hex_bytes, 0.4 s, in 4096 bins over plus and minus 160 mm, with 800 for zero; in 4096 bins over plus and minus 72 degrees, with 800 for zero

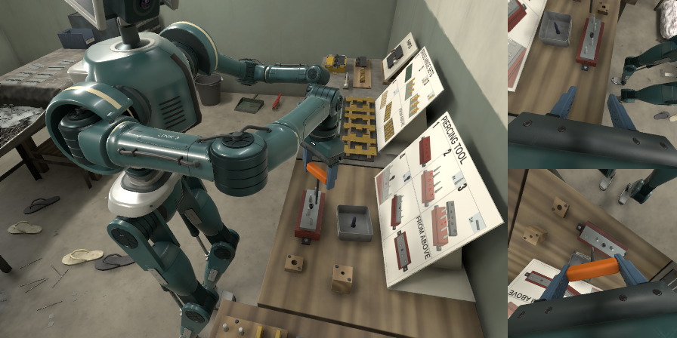R 136 535 640, 0 100 -2, -51 2 86, 79. L 153 588 881, -14 82 -56, -97 1 26, 58. Base. Camera 1548, -4 62 78, 100 6 0

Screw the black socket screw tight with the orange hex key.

7779818867F77F774667F77181F749800800800795800800800
